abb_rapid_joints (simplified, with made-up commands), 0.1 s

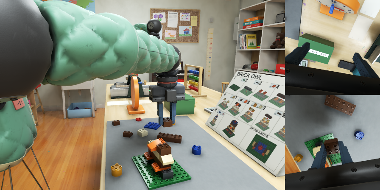R joints 121 59 -115 116 -76 85 -35, 683 -312 129, 1 0 -100, 100 -3 1, 30. L joints 117 43 -99 89 -71 100 -134, 824 251 295, 0 0 -100, 0 100 0, 110. Torso joints 455. Camera 445 -894 358, 25 94 -22, 97 -26 -1
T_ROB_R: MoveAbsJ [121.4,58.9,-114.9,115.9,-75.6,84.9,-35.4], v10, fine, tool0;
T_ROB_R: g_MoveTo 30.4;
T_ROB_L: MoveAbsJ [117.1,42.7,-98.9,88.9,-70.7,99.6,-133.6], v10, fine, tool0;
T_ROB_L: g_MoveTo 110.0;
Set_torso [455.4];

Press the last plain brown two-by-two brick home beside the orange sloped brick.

T_ROB_R: MoveAbsJ [123.5,64.6,-115.0,119.8,-75.5,87.8,-40.8], v400, fine, tool0;
T_ROB_R: g_MoveTo 0.0;
T_ROB_L: MoveAbsJ [117.1,42.6,-99.0,88.9,-70.7,99.6,-133.7], v10, fine, tool0;
